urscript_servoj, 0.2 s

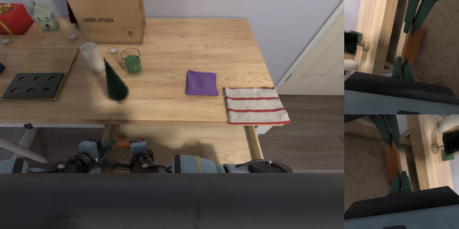R joints 56 3 -91 92 -17 -70 1, 401 141 739, 72 35 -60, 64 0 77, 4. L joints 59 63 -94 119 -29 -39 19, 406 226 737, 73 -35 -59, -63 0 -77, 4. Torso joints 439. Base. Head 0 58. Camera 164 0 1335, 53 0 -85, 0 -100 0
servoj([0.9855, 0.0476, -1.5910, 1.6071, -0.3033, -1.2134, 0.0250]) # right
rq_move(246) # right
servoj([1.0298, 1.1058, -1.6410, 2.0819, -0.5111, -0.6730, 0.3330]) # left
rq_move(246) # left
set_torso([0.439])
set_base([0.000, 0.000, 0.0000])
set_head([-0.0008, 1.0179])

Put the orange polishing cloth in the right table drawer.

servoj([0.9609, 0.0536, -1.5854, 1.6441, -0.2447, -1.2408, 0.0110]) # right
rq_move(255) # right
servoj([1.0716, 1.1240, -1.7110, 2.1216, -0.4314, -0.6842, 0.3114]) # left
rq_move(255) # left
